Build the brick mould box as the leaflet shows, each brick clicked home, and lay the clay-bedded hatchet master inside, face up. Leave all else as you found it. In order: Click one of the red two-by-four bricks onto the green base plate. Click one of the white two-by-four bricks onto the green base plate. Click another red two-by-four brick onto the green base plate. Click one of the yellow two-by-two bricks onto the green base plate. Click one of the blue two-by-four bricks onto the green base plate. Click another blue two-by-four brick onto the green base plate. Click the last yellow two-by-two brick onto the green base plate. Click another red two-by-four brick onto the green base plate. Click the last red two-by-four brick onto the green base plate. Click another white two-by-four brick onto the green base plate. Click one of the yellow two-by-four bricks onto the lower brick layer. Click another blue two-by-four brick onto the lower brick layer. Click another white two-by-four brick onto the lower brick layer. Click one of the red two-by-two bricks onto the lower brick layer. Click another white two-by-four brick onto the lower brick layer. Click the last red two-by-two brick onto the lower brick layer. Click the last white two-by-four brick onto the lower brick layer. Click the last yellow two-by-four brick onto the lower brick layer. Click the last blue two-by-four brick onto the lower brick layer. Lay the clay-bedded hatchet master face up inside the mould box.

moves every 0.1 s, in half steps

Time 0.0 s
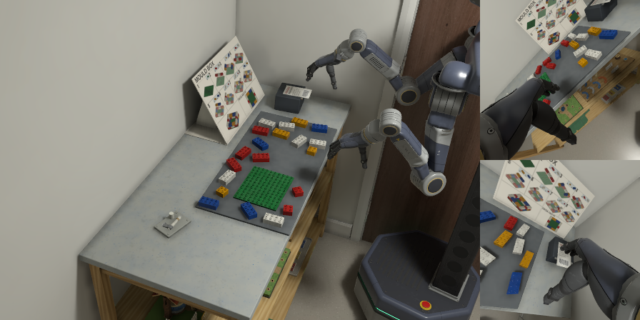C538 R589769723500600500416500555096t515488623i521606624m504606625r487607622l472604602e672767708 L603785618500600500584500446096t515512623i521394624m504394625r487393622l472396602e670793604

R504498502 L502498501
E491502
E468509
E436517
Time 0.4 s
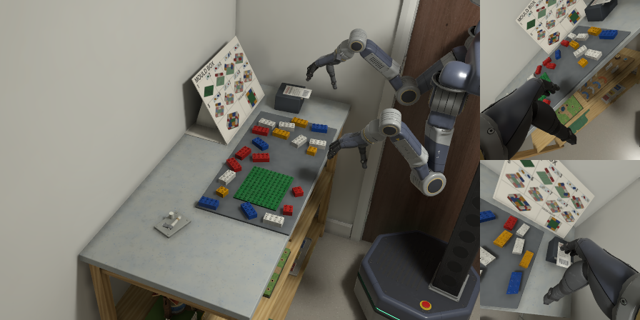C538 R589769723501600500416501555096t515488623i521606624m504606625r487607622l472604602e671767708 L603785618500600500584500446096t515512623i521394624m504394625r487393622l472396602e670793604

E403526
E378532
E365536
E366536
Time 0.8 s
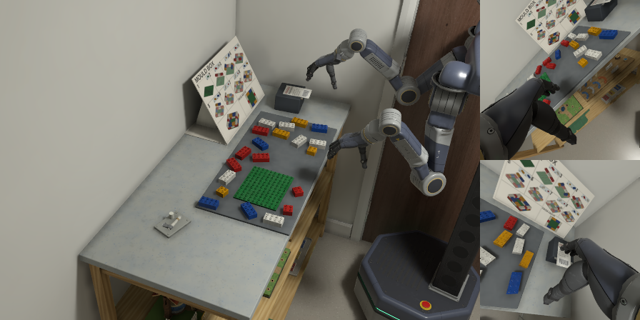C538 R589769723501600500416501555096t515488623i521606624m504606625r487607622l472604602e671767708 L603785618500600500584500446096t515512623i521394624m504394625r487393622l472396602e670793604

E381532
E408524
E443515
hold
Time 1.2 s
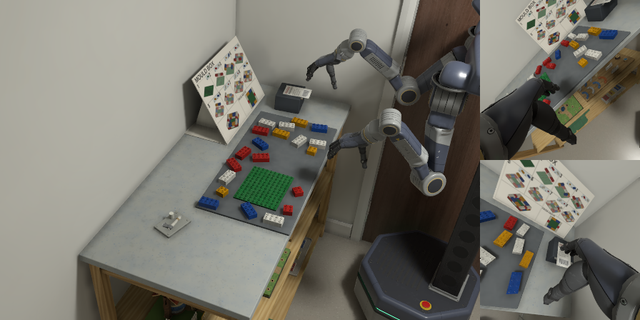C538 R589769723501600500416501555096t515488623i521606624m504606625r487607622l472604602e671767708 L603785618500600500584500446096t515512623i521394624m504394625r487393622l472396602e670793604

hold
hold
hold
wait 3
B502504500
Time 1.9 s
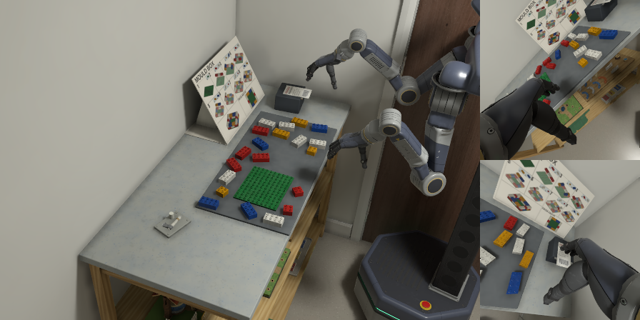C538 R589769723501600500416501555096t515488623i521606624m504606625r487607622l472604602e671767708 L603785618500600500584500446096t515512623i521394624m504394625r487393622l472396602e670793604

B505512500
R499500498 B508522499
L497504495 B511531499
B514539499
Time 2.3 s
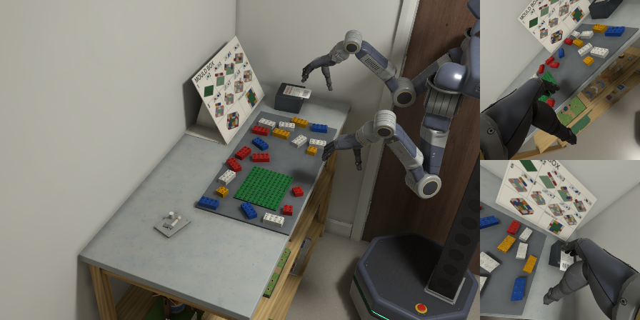C538 R582769719500600500416501555096t515488623i521606624m504606625r487607622l472604602e664767702 L596785614500600500584500445096t515512623i521394624m504394625r487393622l472396602e663793598

B517545499
B519551499
B521555499
B522558498
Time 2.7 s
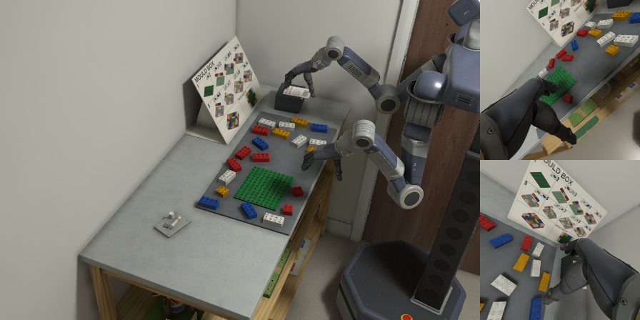C538 R563769704500600500416500555096t515488623i521606624m504606625r487607622l472604602e645767688 L576785599500600500584500445096t515512623i521394624m504394625r487393622l472396602e643793584

B523560498
B523561498
B522560499
B521557499
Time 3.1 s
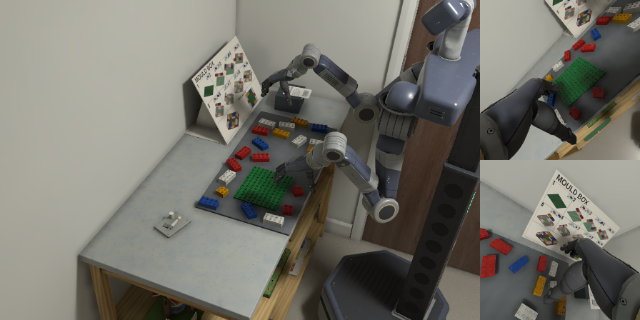C538 R540770688501600500417501555096t515488623i521606624m504606625r487607622l472604602e622767672 L552785583500600500583500445096t515512623i521394624m504394625r487393622l472396602e620793568

B520553498
B518547498
B515541499
B512533500
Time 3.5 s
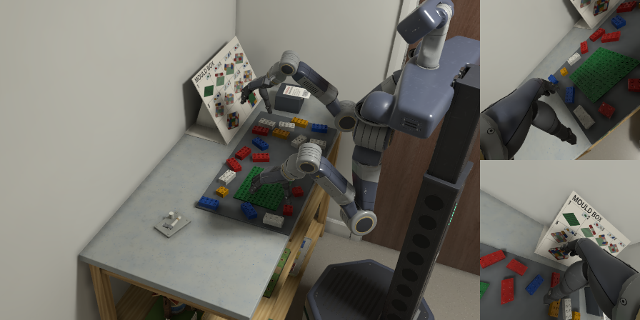C538 R520770674501600500417501556096t515488623i521606624m504606625r487607622l472604602e601767656 L532785568500600500583500444096t515512623i521394624m504394625r487393622l472396602e598793552

B509525499
B506516499
B503508500
hold
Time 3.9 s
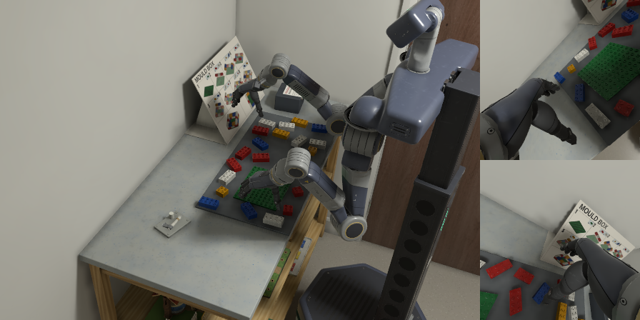C538 R514769670501600500417501556096t515488623i521606624m504606625r487607622l472604602e597767654 L527785565500600500583500444096t515512623i521394624m504394625r487393622l472396602e594793550

hold
hold
hold
hold
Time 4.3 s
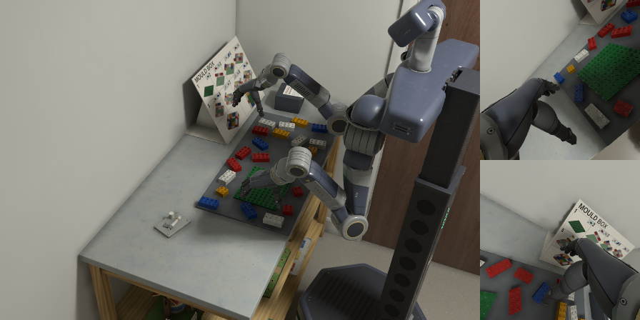C538 R515769670501600500417501556096t515488623i521606624m504606625r487607622l472604602e597767654 L527785565500600500583500444096t515512623i521394624m504394625r487393622l472396602e594793550

hold
hold
hold
hold
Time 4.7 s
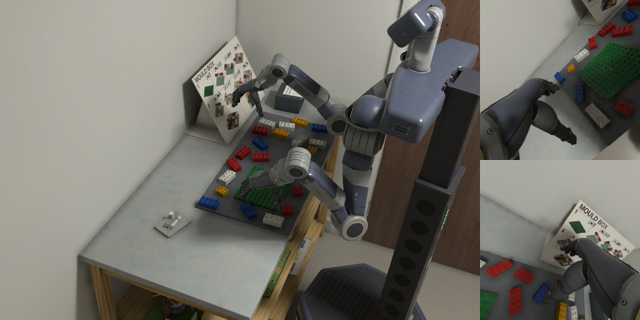C538 R515769670501600500417500556096t515488623i521606624m504606625r487607622l472604602e597767653 L527785565500600500583500444096t515512623i521394624m504394625r487393622l472396602e594793549

Li501500500r500505501
Lm501500500r500528499l501515506
Li502500500m502500500r501560477l505546502
Lr502557452l507562477
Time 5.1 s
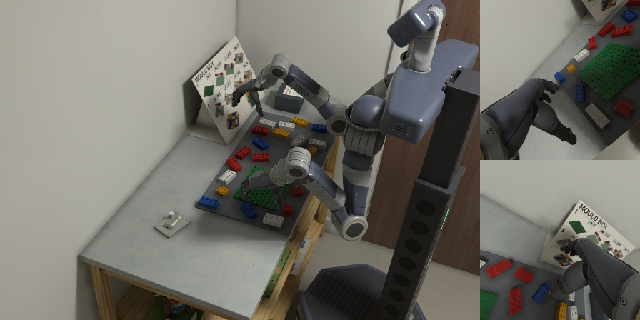C538 R515769670501600500417501556096t515488623i521606624m504606625r487607622l472604602e597767653 L527785565500600500583500444096t515512623i522395624m505394625r485429618l473417609e594793549

Lr505531449l506545454
Lr502506470l504516459
Lr500500490l501500482
Lr500500497l500498495
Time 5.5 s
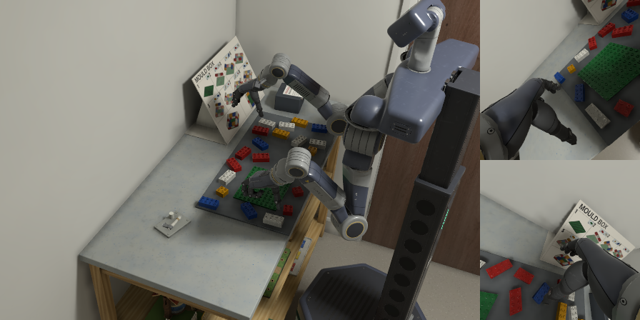C538 R515769670501600500417501556096t515488623i521606624m504606625r487607622l472604602e597767653 L527785565500600500583500444096t515512623i523394624m506394625r490460568l478462562e594793549

Ll500499497
Ri501500500r500495501 Ll500500498
Rm501500500r500472499l501485506
Ri502500500m502500500r501440477l505454502
Rr502443452l507438477
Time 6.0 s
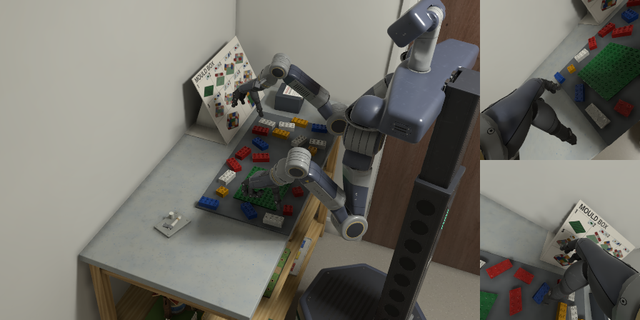C538 R515769670501600500417501556096t515488623i522605624m505606625r484570618l473583609e597767653 L527785565500600500583500444096t515512623i523394624m506394625r490460566l478461560e594793549

Rr506470449l506455454
Rr502494471l504484459
Rr500500490
Rr500500497l501500495
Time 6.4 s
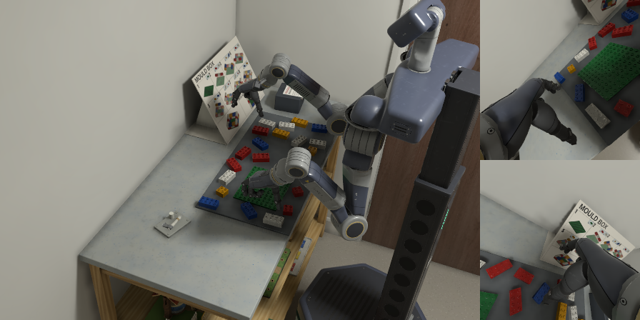C538 R515769670501600500417501556096t515488623i523606624m506606625r491540568l478538562e597767653 L527785565500600500583500444096t515512623i523394624m506394625r490460566l478461560e594793549

R502504499t500506501i500490501m500493500l501501498 L501502494t500494501i500510501m500507500
R501518494t500512501i500485501m500488500 L501510483t500488501i500515501m500512500
R501536490t500512501i501487500m500488500 L500522467t500488501i501513500m500512500e509504532
R498556487t500513500i501489500m500488500 L497536452500498500500t500487500i501511500m500512500e512504543
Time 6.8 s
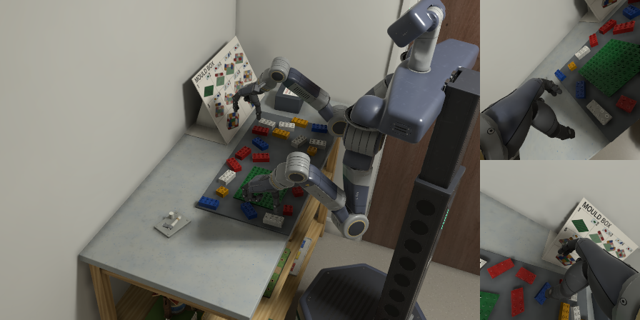C538 R514774669501600500417501556079t515499624i523591625m506595625r490540567l479539560e599769653 L526788561500600500583500444079t515501624i523409625m506405625r490460566l478461560e595794553

R497572485500502500500t500512500i500488500m500488500 L498542451500498500500t500488500i500512500m500512500e514504539
R498580482t500513500i500488500m500488500 L499540462498498501500t500488500i500512500m500512500
R497582481499502503500t500512500i500490500m501488500 L501532476t500488500i500510500m500512500
R497580481499502503500t500510500i500495500m501494500 L502522489t500490500i500505500m500506500
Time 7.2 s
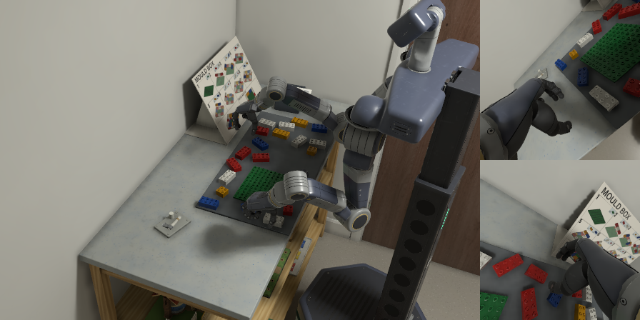C538 R513791665500600500418500557049t515514624i524577625m506580625r490540567l479539560e605775651 L525797552500600500584500445050t515486624i524423625m506420625r490460566l478461560e598794560

R497572485t500503500i500497500m500495500 L502514499t500497500i500503500m500505500
R498556489t500502500m500496500 L503508501t500498500m500503500
R500538493t500502500i500497500r500500499l500500499 L503504501t500498500i500503500l501500499
R502522496t500501500i500499500 L503502501t500499500i500501500
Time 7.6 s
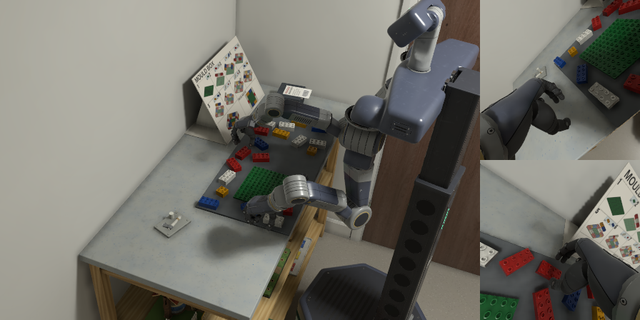C538 R512804662500600500418500557040t515519624i524573625m506574625r490540566l479539560e608778650 L525799552500600500584500445040t515481624i524427625m506425625r490460566l479461560e599794562

R504514499t500501500 Lt500499500
R503508501i500501500 Li500499500
R501504502l500500501
hold
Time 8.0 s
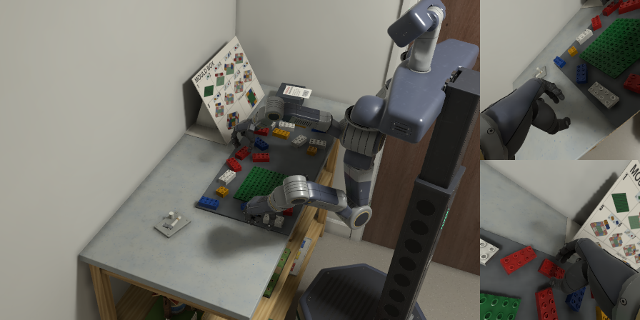C538 R512807662500600500418500557039t515520624i524573625m507574625r491540566l479539559e609779650 L525799552500600500584500445039t515481624i524427625m506426625r490460566l479461559e599794562

R503500501
hold
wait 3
R503498501
R506496501 L504498499
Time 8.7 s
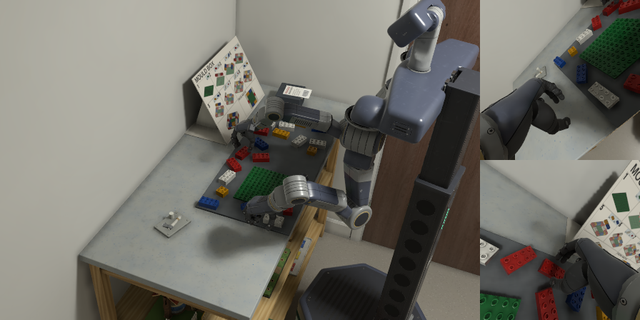C538 R512807662500600500418500557039t515520624i524573625m507574625r491540566l479539560e609779650 L525799552500600500584500445039t515481624i524426625m506426625r490460566l479461559e599794562

hold
L504498502
hold
hold
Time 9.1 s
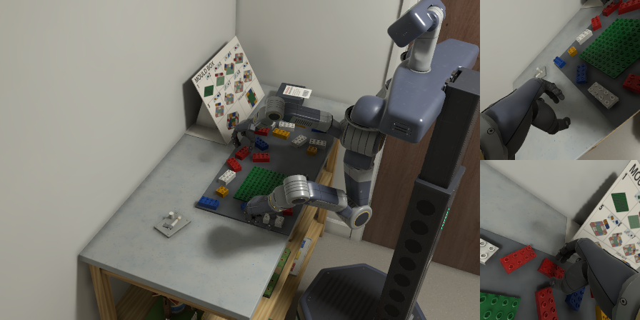C538 R513807662500600500418500557039t515520624i524573625m507574625r491540566l479539560e610779650 L526799552500600500584500445039t515481624i524426625m506426625r490460566l479461559e600794563

R501506502500502500500
R501512502
R501518502
R503522501t500504500i500496500m500496500
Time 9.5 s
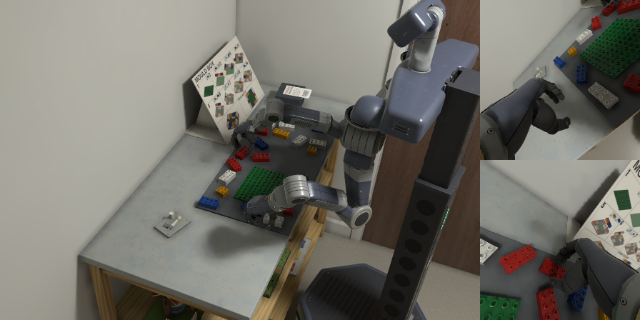C538 R512810662500600500419500558039t515520624i524574625m507574625r491540566l479539560e610780650 L526799552500600500584500445039t515481624i524426625m506426625r490460566l479461559e600794563

R503516501t500510500i500495500m500495500
R503508501t500505500i500495500m500495500
R503504501t500505500i500495500m500495500
R503500501t500505498i500497499m500497499l500500499
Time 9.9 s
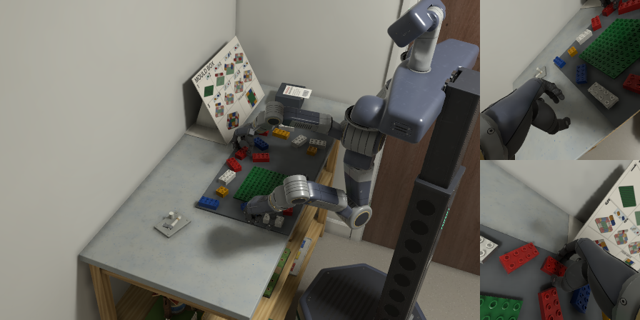C538 R512812662500600500419500558029t515525625i524569626m507569626r491540566l479539560e611780650 L526799552500600500584500445039t515481624i524426625m506426625r490460566l479461559e600794563

R503482501t501517495i499493498m499493497r500500498l500500498
R504464495t503527491i498488496m499488495r500500497l500500497
R501450473500498500500t503529490i498486496m499487495l501500497
R501452444500494500500t503529490m500486495r500500497
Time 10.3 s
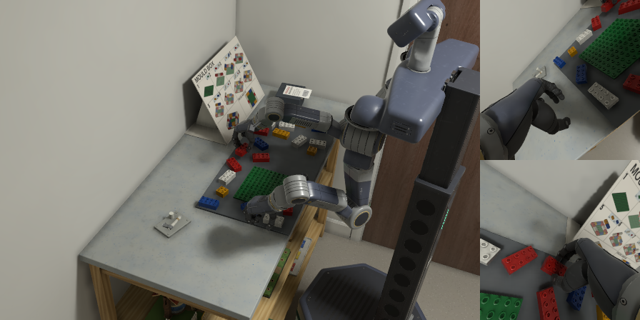C538 R512806660500600500418500558026t515527624i524568625m506568625r491540563l479539557e609779649 L526799552500600500584500445039t515481624i524426625m506426625r490460566l479461559e600794563

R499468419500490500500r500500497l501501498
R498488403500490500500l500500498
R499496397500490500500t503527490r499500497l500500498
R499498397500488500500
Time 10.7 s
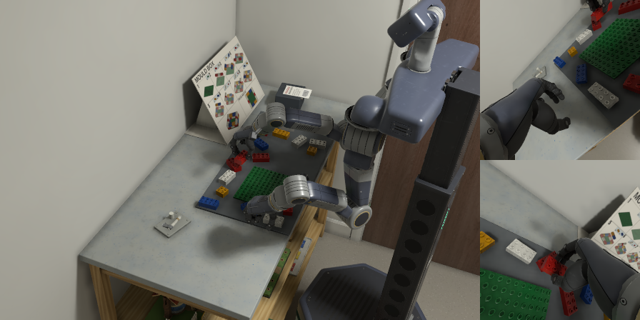C538 R511802639500600500414500551026t515527624i524568625m507568625r490540560l479540554e607777643 L526799552500600500584500445039t515481624i524426625m506426625r490460566l479461559e600794563

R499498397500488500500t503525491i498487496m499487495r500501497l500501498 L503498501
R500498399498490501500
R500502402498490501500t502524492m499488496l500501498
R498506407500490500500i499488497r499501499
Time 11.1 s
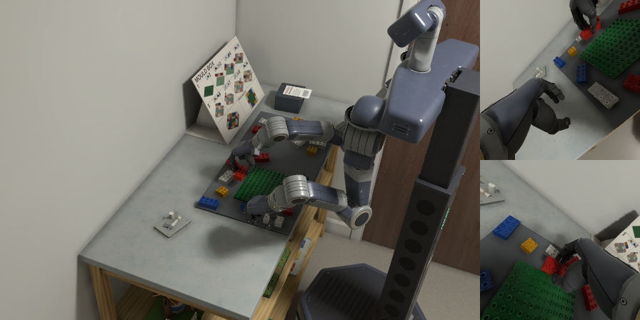C538 R510802617500600500410500544026t515527624i523568625m507568625r491541557l479541552e604773635 L526799552500600500584500445039t515481624i524426625m506426625r490460566l479461559e600794563

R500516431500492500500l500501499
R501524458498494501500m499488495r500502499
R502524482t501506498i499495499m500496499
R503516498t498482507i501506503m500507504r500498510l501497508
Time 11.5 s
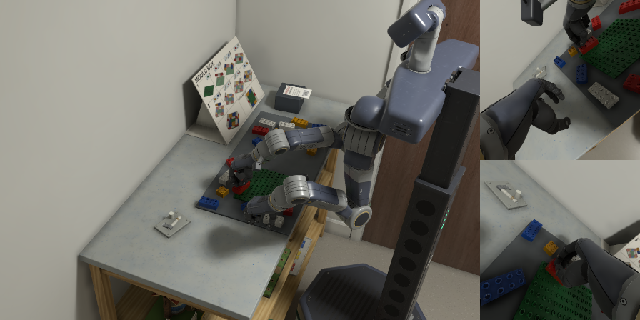C538 R510807606500600500408500540000t517548618i523558623m506557621r490543556l478542551e603772631 L526799552500600500584500445039t515481624i524426625m506426625r490460566l479461559e600794563

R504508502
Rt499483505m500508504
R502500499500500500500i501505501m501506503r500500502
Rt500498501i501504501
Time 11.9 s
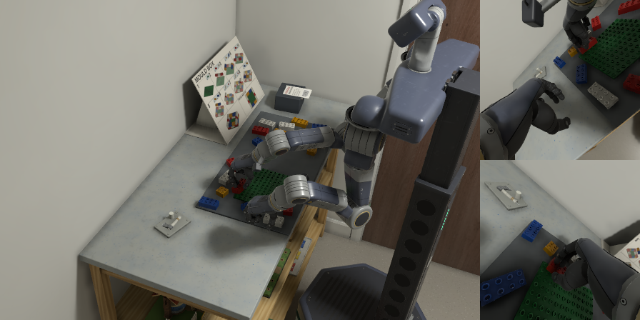C538 R510806606499600500408499540020t515530624i524564625m506565626r490540566l479539559e603772631 L526799552500600500584500445039t515481624i524426625m506426625r490460566l479461559e599794563

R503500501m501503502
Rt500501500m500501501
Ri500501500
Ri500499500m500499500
